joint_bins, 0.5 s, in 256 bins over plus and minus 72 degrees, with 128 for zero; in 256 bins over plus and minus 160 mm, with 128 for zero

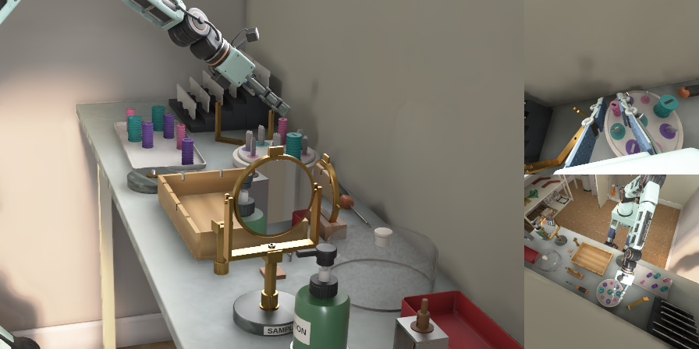R joints -43 45 -24 86 -18 6 -138, 744 275 140, 75 9 -66, 12 -99 0, 27. Torso joints 300. Base. Camera 190 -1550 678, 26 90 -35, 96 -26 3

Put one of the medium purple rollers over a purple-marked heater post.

97 112 104 162 124 114 136 72 128 128 128 128
